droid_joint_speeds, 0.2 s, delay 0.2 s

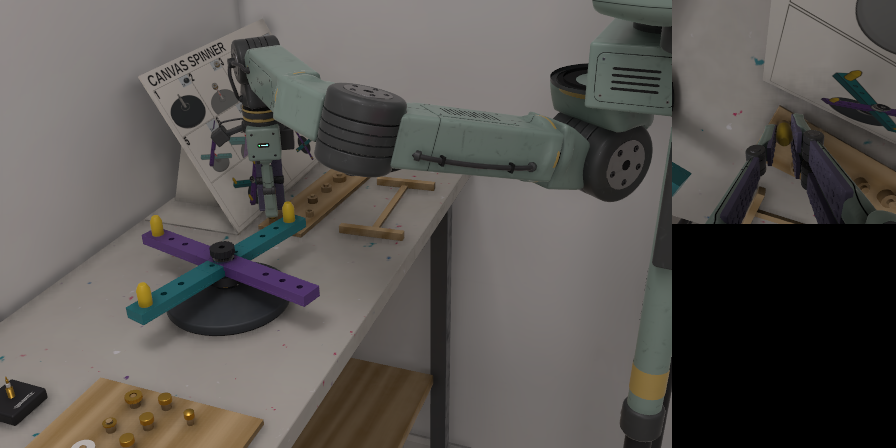R joints -58 106 88 100 74 89 -73, 731 59 44, 0 0 -100, 52 -86 0, 16. Torso joints 619. Camera 37 1022 595, 45 -77 -45, -87 -49 -5

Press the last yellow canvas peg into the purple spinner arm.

[-0.09, 0.23, -0.26, -0.11, -0.25, 0.23, 0.06, 0.93, 0.000]
